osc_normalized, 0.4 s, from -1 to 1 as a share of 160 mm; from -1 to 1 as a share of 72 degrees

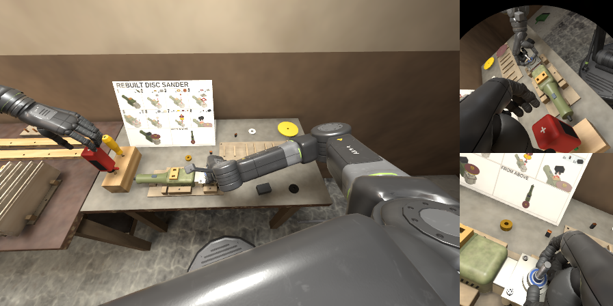R 390 -30 68, 8 33 -94, 96 -26 -1, 12, tips 17 27 106, 18 64 108, 6 44 67, -10 41 60, -22 40 54. L 494 319 251, 0 0 -100, 35 94 0, 62, tips 15 -8 124, 21 -85 125, 4 -86 125, -12 -86 122, -28 -88 109. Base. Head -17 53. Camera 66 -21 640, 56 -18 -81, -30 -95 0

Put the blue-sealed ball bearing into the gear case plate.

[0.000, 0.000, 0.000, 0.000, 0.000, 0.000, 0.69, 0.001, -0.019, 0.006, -0.005, 0.039, 0.013, 0.000, 0.000, 0.000, 0.000, 0.000, 0.000, 0.000, 0.000, 0.000, 0.000, 0.000, 0.000, 0.000, 0.000, 0.000, -0.30, 0.000, 0.000, 0.000, 0.000, 0.000, 0.000, 0.000, 0.000, 0.000, 0.000, 0.000, 0.000, 0.000, 0.000, 0.000, 0.000, 0.000, 0.000, 0.000, 0.000]
